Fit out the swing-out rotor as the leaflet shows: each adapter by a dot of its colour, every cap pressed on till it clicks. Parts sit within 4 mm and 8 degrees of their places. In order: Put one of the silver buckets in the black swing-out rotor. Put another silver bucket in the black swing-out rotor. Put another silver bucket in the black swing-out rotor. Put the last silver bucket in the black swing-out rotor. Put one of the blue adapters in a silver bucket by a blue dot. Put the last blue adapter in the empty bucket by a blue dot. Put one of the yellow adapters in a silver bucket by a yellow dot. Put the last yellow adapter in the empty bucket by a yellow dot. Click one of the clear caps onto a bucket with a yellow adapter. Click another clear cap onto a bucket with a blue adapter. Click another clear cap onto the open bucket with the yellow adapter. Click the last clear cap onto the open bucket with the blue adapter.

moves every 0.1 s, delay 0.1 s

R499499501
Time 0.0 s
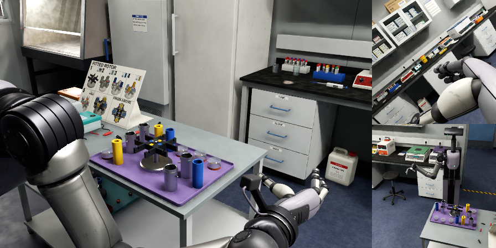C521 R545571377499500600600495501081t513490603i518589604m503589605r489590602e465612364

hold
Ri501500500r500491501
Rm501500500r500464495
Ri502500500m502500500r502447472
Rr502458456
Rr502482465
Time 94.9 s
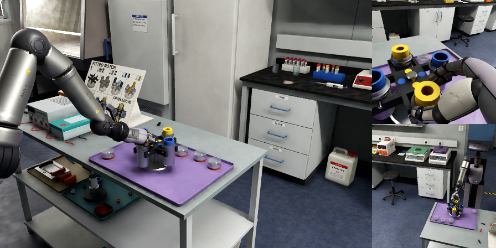C521 R459618512503572569600500497046t513510605i520568605m505569605r491535551e401526457

Rr500499503e509498492
Rr500499502e520497484
Re529497476
Re534498472
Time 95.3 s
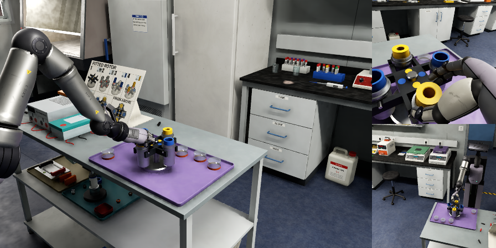C521 R459618512503572569600500497046t513510605i520568605m505569605r492534555e405526454

Re537501469
Re538504468
Re540508467
Re541512465
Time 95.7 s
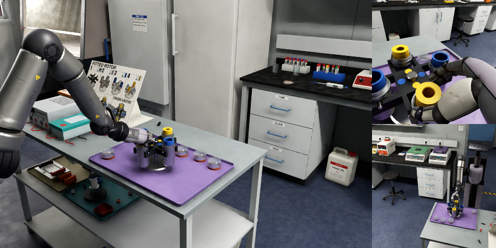C521 R459617512503572570600500496046t513510605i520568605m505569605r492534555e417526444

Rt500499500i500501500m500501500e542516464
R498492500t500491500i500509500m500509500e529511468
R495481501
R488474504
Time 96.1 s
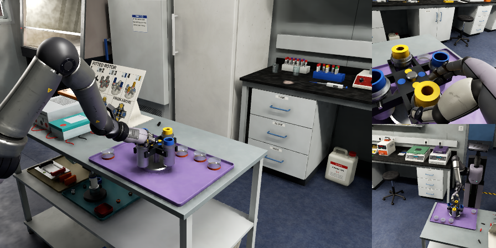C521 R459617512503572569600500496051t513508605i520571605m505571605r492534555e426529436

R478475508501500499500
R466485513502500500500
R455499517503500500500
R448513519503500500500
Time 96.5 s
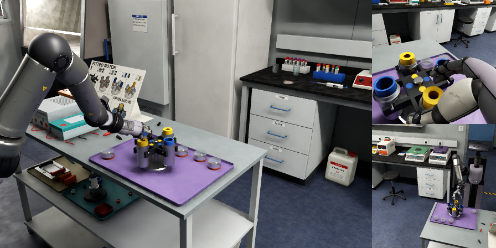C521 R452610514503571570600499496064t513501605i520577605m506577605r492534555e420525435

R444524520503500500500
R443530521
R444534520503499500500
R446536519503499500500
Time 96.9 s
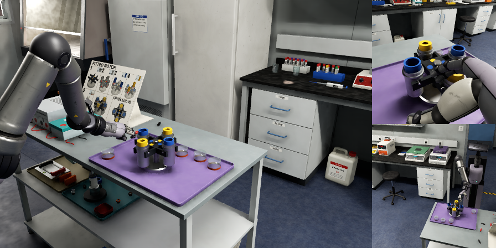C521 R435617521503569572600499496064t513501605i520577605m506577605r492534555e417529449

R448536518
R454532516503500501500
R461527513
R473519509
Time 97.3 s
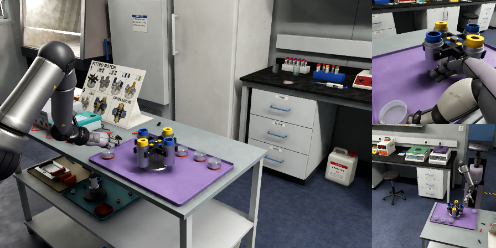C521 R421627526503567574600500497064t513501605i520577605m506577605r492534555e414535461

R484511505
hold
hold
hold
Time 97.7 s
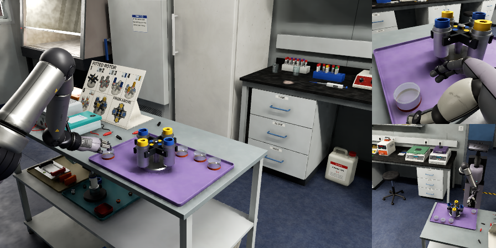C521 R415632528503566575600500496064t513501605i520577605m506577605r492534555e412540468

R500499502
R504500511
R508502522
R511508530
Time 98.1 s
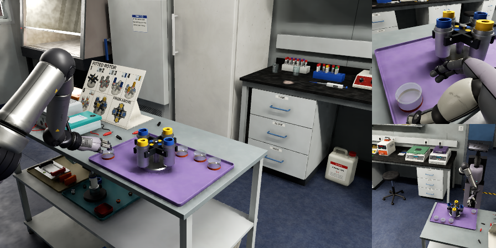C521 R415632530502566575600500497064t513501605i520577605m506577605r492534555e412540468

R511514533
R509521527
R506526519t500503500i500496500m500496500
R503525510t500511500i500489500m500489500
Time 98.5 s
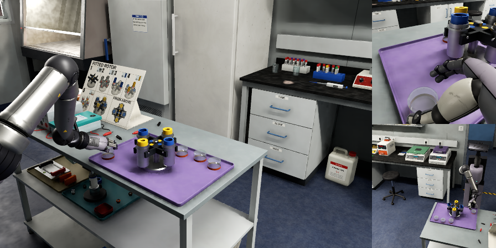C521 R418636539502566575600500496064t513501605i520577605m506577605r492534555e412545472

R501521505t500509500i500496500m500495500
R500513502t500501500i500498500m500498500
Rt500501500i500499500m500498500
Rt501517497i499490499m500490498r500500499
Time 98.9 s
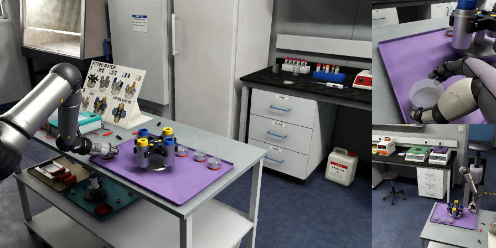C521 R419643541502566575600500497050t513508605i520571605m506571605r492534555e412552476

Rt502533492i499482497m499483496r500500497
Rt503539487i499480496m499481494
Rt502533491i499483497m499483496r500500498
Rt501529492r500500498
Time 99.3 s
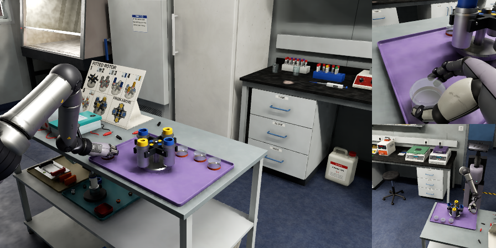C521 R419643541502566575600500497043t514512604i520568605m505568605r492534552e412552476

Rt500522495i499487498m500487497r500500498
Rt500516497i499490499m500490498r500500498
Rt500512498i499493499m500492499r500500498
R500499499t500509500i499495500m500494500r500500498
Rt500507500i500496500m500495500r500501498
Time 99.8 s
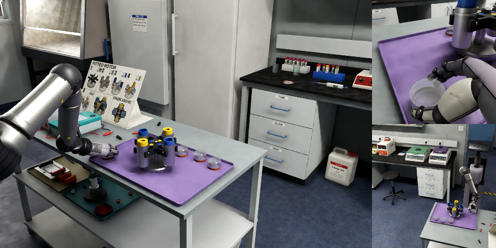C521 R419643541502566575600500497045t513510604i520567605m505568605r492534549e412552476

Rt500506500i500497500m500496500r500501499
Rt501510499i500496500m500495499r500502500
Rt501516498i499493499m500492498
Rt501520497i499491499m500490498r500501499
hold
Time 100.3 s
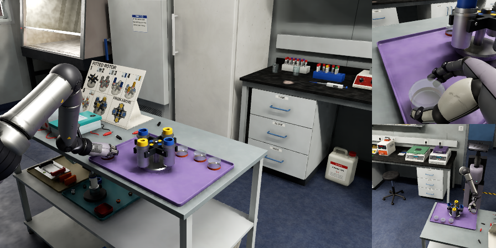C521 R419643541502566575600500497045t513509605i520567605m505567605r492536548e412552476

Rt501518497m500491498
R500496500t501516498i499493499m500492498
R500491500t501515498
R501480498t501513499m500493499
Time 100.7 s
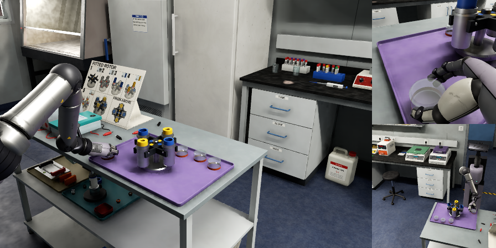C521 R419642541502566575600500497045t513510605i519567605m505567605r492536547e412551476

R504467496i500494500
R510455491500501500500
R518448486499502500500t500515498i500494499
R525446480499503500500
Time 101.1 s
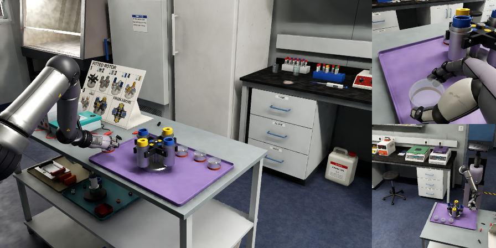C521 R422631539503566575600500496045t513510605i520567606m505567605r492536547e413542469

R532448475498504500500t500513498
R537453470498505500500
R542459467498506500500t501513499
R545465465498506500500t501512499
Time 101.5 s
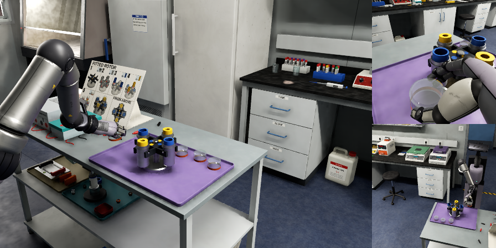C521 R432617532506568573600500491045t513510604i520567605m506567605r492536547e415533457

R548471463497507500500i499495500m500494499
R548478463497506501500
R546485464497506501500
R541492468498506501500
